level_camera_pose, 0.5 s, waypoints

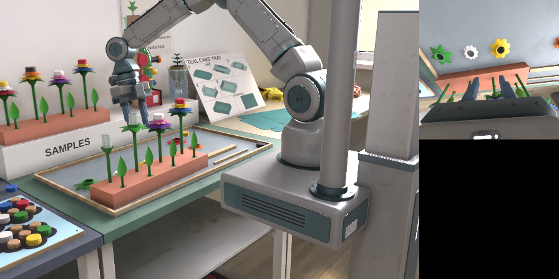R -217 335 1233, 19 97 -17, 68 -1 73, 45. Base. Camera 1267, 0 30 95, 100 1 0
R446584558519597483568499573045 B500500500

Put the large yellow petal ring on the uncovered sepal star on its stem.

R450606570531591474565500576046
